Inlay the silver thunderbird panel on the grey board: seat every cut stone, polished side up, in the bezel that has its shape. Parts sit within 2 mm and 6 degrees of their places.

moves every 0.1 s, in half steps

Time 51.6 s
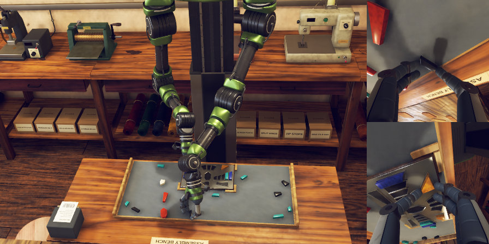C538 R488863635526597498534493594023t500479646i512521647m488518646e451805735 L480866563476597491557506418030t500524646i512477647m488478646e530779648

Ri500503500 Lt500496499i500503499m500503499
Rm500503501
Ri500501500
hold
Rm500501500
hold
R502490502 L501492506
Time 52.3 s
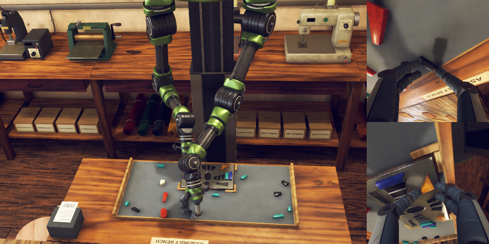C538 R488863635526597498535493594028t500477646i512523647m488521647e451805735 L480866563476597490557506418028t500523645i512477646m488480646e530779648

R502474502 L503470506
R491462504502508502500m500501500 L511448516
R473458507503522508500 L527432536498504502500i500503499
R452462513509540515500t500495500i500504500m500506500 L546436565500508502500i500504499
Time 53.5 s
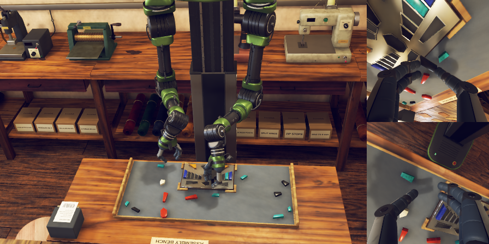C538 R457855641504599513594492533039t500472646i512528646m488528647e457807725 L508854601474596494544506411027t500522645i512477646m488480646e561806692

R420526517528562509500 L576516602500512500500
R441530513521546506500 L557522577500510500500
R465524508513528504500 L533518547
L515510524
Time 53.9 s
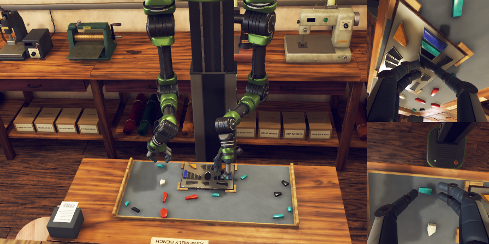C538 R446859644506597524600493503039t500472646i512528646m488528647e459807717 L518857614474596496539506408027t500522645i512477646m488480646e571807707

hold
hold
hold
R500510502 L502508502
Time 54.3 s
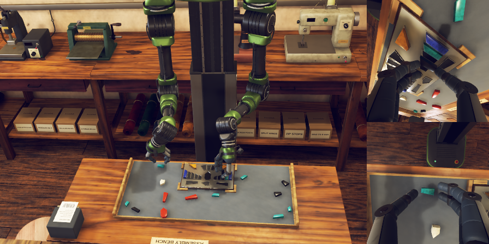C538 R445860644506597525600493501039t500472646i512528646m488528647e459807717 L518858615474596496538506408027t500522645i512477646m488480646e571807708

R500522502 L502516502
R500532502 L502524502
R500534502500498500500t500505500i500496500m500495500 L500526502t500498500i500503500
R500528502 L500522502t500499500i500501500
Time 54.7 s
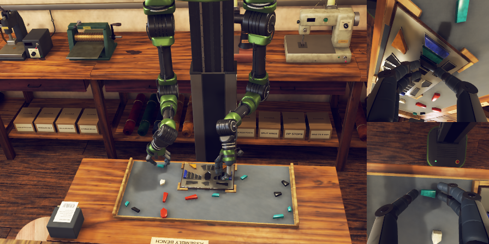C538 R445865644506597525600494502035t500474646i512526646m488526647e459807717 L518862615474596496538507408027t500522645i512477647m488480646e571807708

R500520502t500505500i500496500m500495500 L500514502t500501500i500499500m500499500
Rt500504500i500496500m500495500 Lt500502500i500498500m500497500
Rt500501500i500501500m500499500 L500498502t500504500i500497500m500496500
Rt500503499i500499500m500497499 Li500497500m500496500
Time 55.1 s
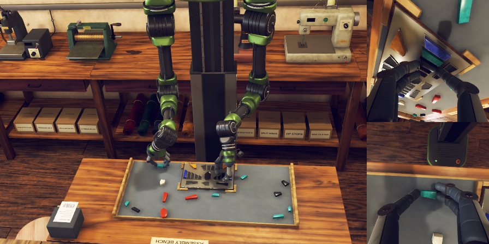C538 R445866644505597525600494502030t500476646i512523646m488523647e459807716 L519863616474596496538507408032t500525646i512475647m488477646e571807708

Lt500503500i500499500m500497500
Rt500504499i500498500 L500498500i500499500
Lm500498501
R502504502
hold
R502492502 L502488500500498500500
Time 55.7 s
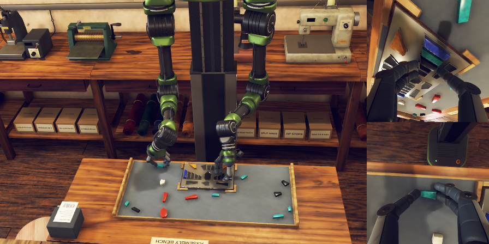C538 R445866644505597525600494502029t500477645i512522646m488523647e459807716 L518863615474596496538507408037t500527646i512473647m488474647e571807708

R502472502 L504468499502498498500
R518448499500486500500m500496500 L523454492505488493500
R548430493500462500500 L557452477511470484500
R581436489500434500500m500495499 L592462461518452476500
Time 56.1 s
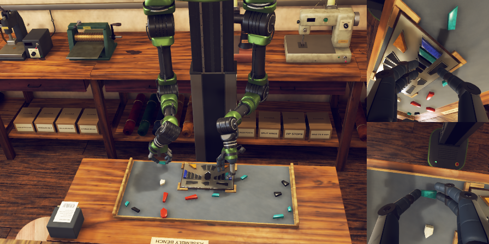C538 R449858643503597526599494513027t500478645i512522646m488523647e458807717 L524856613479598497547508412037t500527646i512473647m488474647e570807706

R611456484500412500500 L619478448523438469500
R629478481500398500500 L634490441529430468500
R636492479500392500500 L639496438535426469500
R641498480502388498500 L643498437538424473500
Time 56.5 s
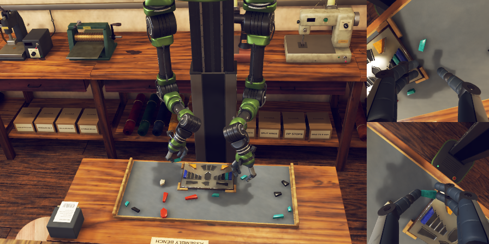C538 R468854640488596523577494564027t500478645i512522646m488523647e457807718 L545855604494599508578510438037t500527646i512473647m488474647e565807693

R641500480502388498500 L645498437540424476500
R641500480500388498500 L645500437543426480500
R639500481500388498500 L645504437544426486500
R629508484500396498500 L632514443541434490500
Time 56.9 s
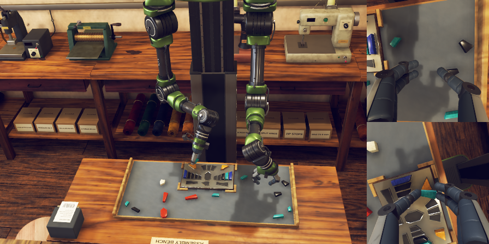C538 R490854636476596513525493597027t500478645i512522646m488523647e457807716 L568855593496595530597512477037t500527646i512473647m488474647e563801670

R611520486500410498500 L609528454533446494500
R582522491499434496500 L576532470524462496500
R548516495499460496500 L542522486
hold
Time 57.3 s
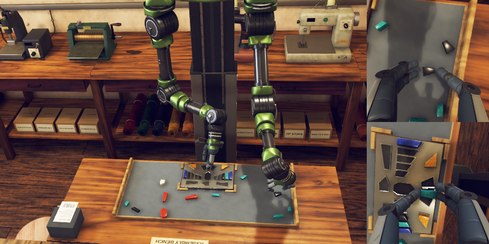C538 R503857634474596504490493599027t500478645i512522646m488523647e458807714 L580860588490590541599511500037t500527646i512473647m488474647e568792651

R504502501500494498500
hold
hold
L500500502500500500500
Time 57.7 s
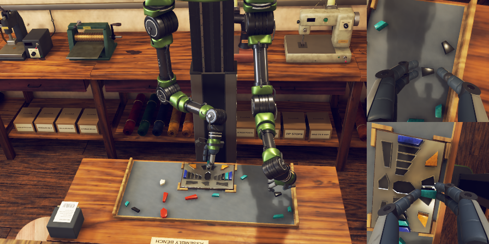C538 R504858634474597503488493599027t500478645i512522646m488523647e458807714 L580860589490591541599511500037t500527646i512473647m488474647e568791651

hold
R500504502 L498504502
R498512500500502498500 L496514503500502500500
R498522500 L494524503
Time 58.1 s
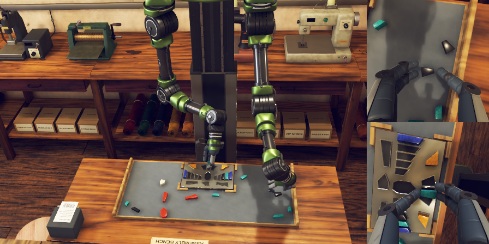C538 R504859634475597504489493599027t500478645i512522646m488523647e458807714 L580862589490590542599511500037t500527646i512473647m488474647e568791650

R498526500500502500500 L496530501
R498524500t500501500m500498499 L498530502t500495500i500505500m500506500
R500518500t500499500m500499500 L500522502
R500510502t500498500i500502500m500502500 L500514502t500495500i500505500m500506500
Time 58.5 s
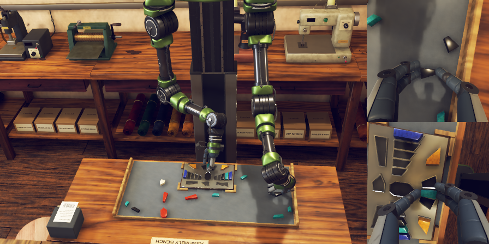C538 R504863633474597504489493599028t500477645i512522646m488523647e459807714 L580866589490590542599511499029t500524645i512477647m488478647e568790649

R498502502t500497500i500503500m500503500 Lt500499500i500502500m500502500
R498498502t500497500i500503500m500503500 Lt500497499i500502499m500503499
hold
Rt500498500 Lt500496499i500502499
R500498500t500498500i500501500
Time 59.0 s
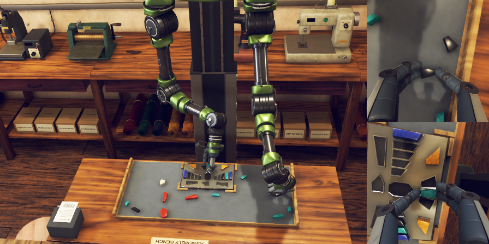C538 R503862634474597504489493599033t500475645i512525646m488526647e459807714 L580866589491590542599511499027t500523645i512480646m488478647e568789648

hold
Rt500497500
R500496500
R498476498500502500500t500499500
R492456491500508498500
R468450461499528494500
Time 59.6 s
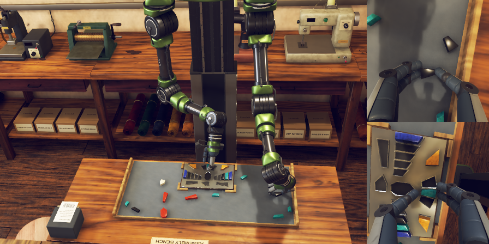C538 R503860633475597504490493599036t500473645i512525646m488526647e459807714 L580866589491590542599511499027t500523645i512480646m488478647e568789648

R442456427499550492500i500501500 L496502503
R418472397496570491500 L496480503498502500500
R405484381494580489500 L491456506500508500500
R398494374492586489500 L463432521500532500500t500498500m500504499
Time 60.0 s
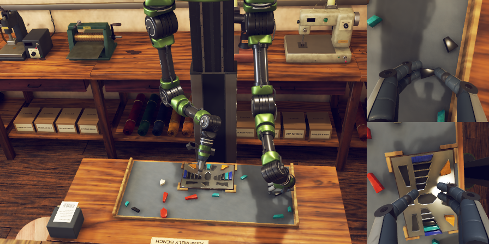C538 R493854619482598510523494597036t500473645i512526646m488526647e463807706 L580864588491591541599511498025t500522645i512480646m488478647e568791650

R396496375490590490500 L429426546500560500500
R394496375488590492500 L395442568500588500500
R393496373486590492500 L375466582500606500500
R393498373485590495500 L364484590500618500500
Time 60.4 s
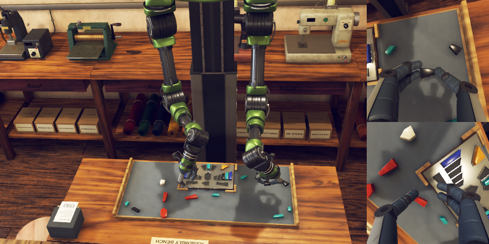C538 R476854598494599511566496575036t500473645i512526646m488526647e466803688 L566854596508591541590511459025t500522645i512480646m488479647e562799666

R395500371485590497500 L360494591502622500500
R397502372486590499500 L360498591502624500500
R400506378486586501500 L362500590500624500500
R416524397486572501500 L363500594500624502500
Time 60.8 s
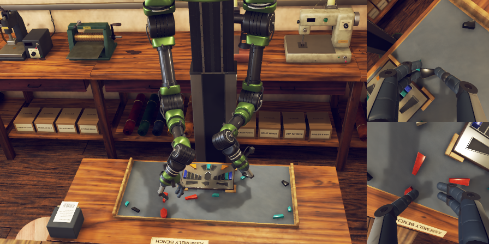C538 R460855577500600505594498533036t500473645i512526646m488526647e465794666 L544854610533590527544511411025t500522645i512480646m488479647e560805687

R437540424488554502500 L363498594500624502500
R464536458492534501500 L363500594500624502500
R482522481 L366502592500620502500
L383516582500606502500
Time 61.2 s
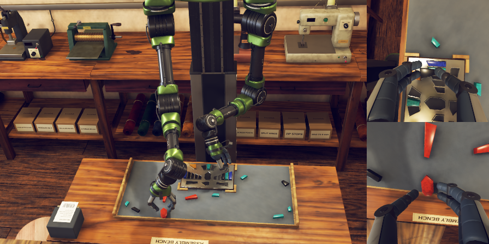C538 R452860567500600501600500509036t500473645i512526646m488526647e463785653 L522854624543590500477511403025t500522645i512480646m488479647e566807700

L405526568500588502500
L439524546502558502500
L468516524
hold
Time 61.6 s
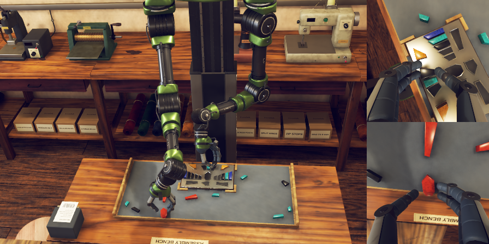C538 R451861567500600500600500509036t500473645i512526646m488526647e463784652 L510857632540590484442511420025t500522645i512480646m488479647e570807704

hold
L498500502500500502500
hold
hold
R501498504
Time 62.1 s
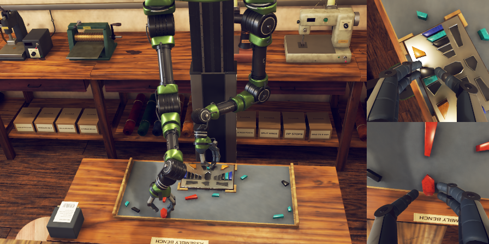C538 R451861567500600500600500509036t500473645i512526646m488526647e463784652 L510858632539591484440511420025t500522645i512480646m488479647e570807704

R501496506
hold
hold
hold
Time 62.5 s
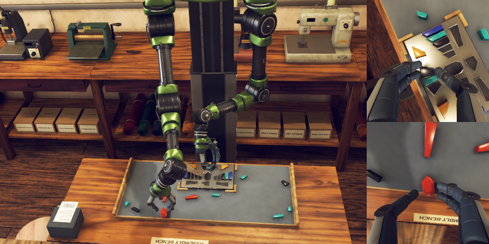C538 R451860567500600500600500509036t500473645i512526646m488526647e463785653 L510858632539591484441511420025t500522645i512480646m488479647e570807704

hold
R500510502 L502508502
R502520502 L505516503500502500500
R502528502 L505524503
R502530502t500503500i500496500m500495499 L505526503m500503499
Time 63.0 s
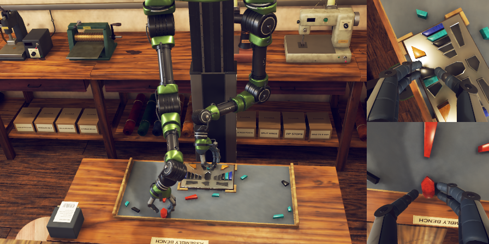C538 R452863567500600500600500509036t500473645i512526646m488526647e463784652 L510860632539591484440511421025t500522645i512480646m488479647e570807704

R500524502i500495500m500494499 L502522502t500499500m500501500
R501518504t500504501m500494500 L500516502t500501500i500499500m500499500
Rt500503501i500495500m500496500 Lt500502500i500497500m500498500
Rt500504500m500497500 Lt500503500m500497500
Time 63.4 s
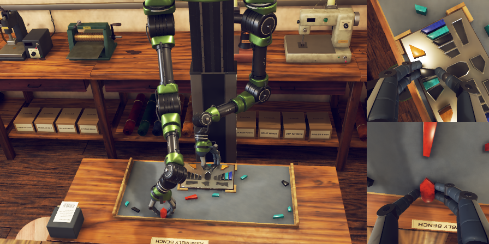C538 R452866567500600500600500509028t500476646i512521646m488521647e463783651 L510863632539591484440511421028t500523645i512479646m488477647e570807704

Rt500503499i500498499
Rt500503499m500498499 Lt500502500
Rt500504499i500498499m500497499 Lt500502500
hold
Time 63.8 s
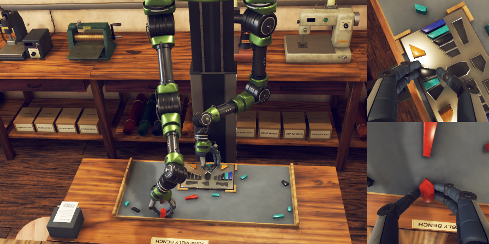C538 R452866567500600500600500509026t500477645i512520646m488520646e463782650 L510863633538591483440511421032t500525645i512477646m488475647e570807704

Lt500502500
hold
R501498504 L502494502
R501484504e501476494 L502482502e498482498
R501466504e501458494 L500464502i500499500e498464498
R500450502e501442492 L500450502e498448498
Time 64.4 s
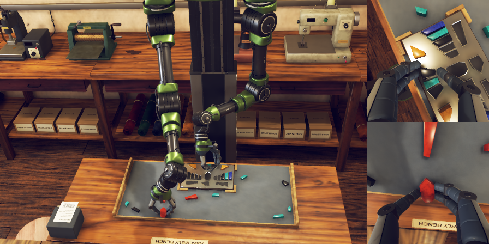C538 R452865567500600500600500509026t500477645i512520646m488520646e463780651 L510860632539591484440511421033t500526645i512477646m488475647e571805705

R500448502e501442494 L500450502i500498501e498448498
R501458504e501454494 L500460502e498460498
R500474502
hold
